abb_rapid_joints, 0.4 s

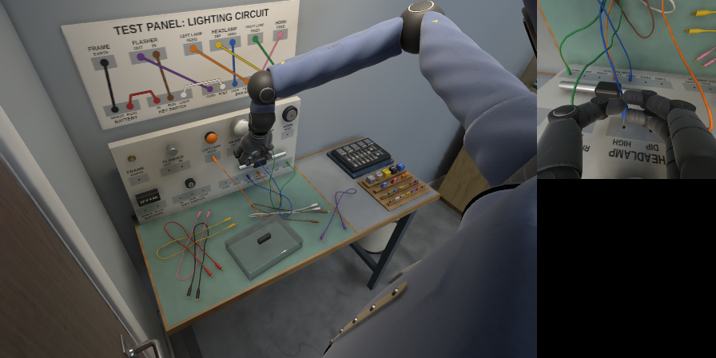R joints 100 40 -115 108 -68 -24 74, 833 -269 202, 40 -15 -90, 17 98 -9, 0, tips 0 -13 159, 15 4 161, -15 10 160. Torso joints 877. Base. Camera 110 247 912, 57 -47 -68, -62 -79 3
MoveAbsJ [100.1,40.4,-115.4,107.7,-68.2,-24.1,74.2], vmax, fine, tool0;
g_MoveTo 0.0;
Set_thumb [0.0,-13.3,159.3];
Set_index [15.2,3.7,160.6];
Set_middle [-15.2,10.1,160.4];
Set_torso [876.5];
Set_base [0.0,0.0,0.0];

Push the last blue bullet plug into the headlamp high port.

MoveAbsJ [99.5,40.6,-115.2,106.8,-67.2,-24.4,73.3], vmax, fine, tool0;
Set_thumb [0.0,2.7,149.3];
Set_index [15.2,-8.4,152.6];
Set_middle [-15.2,-2.9,153.4];
Set_base [0.1,0.0,0.0];
